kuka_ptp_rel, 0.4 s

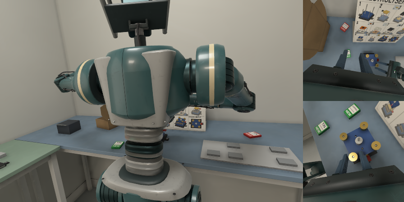R joints 61 26 -86 121 -128 63 21, 331 65 92, 14 54 -83, 97 -26 -1, 34. L joints 84 72 -59 129 -95 91 43, 418 267 308, 46 -10 -88, -21 -98 0, 36. Torso joints 489. Base. Camera -458 -214 419, 91 36 -20, 35 -93 -8

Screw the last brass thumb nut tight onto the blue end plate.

R: PTP_REL {A1 6.11, A2 -8.39, A3 -0.50, A4 -5.94, A5 9.42, A6 13.20, A7 1.36}
L: PTP_REL {A1 0.03, A2 -0.03, A3 0.01, A4 0.03, A5 0.00, A6 0.04, A7 0.05}
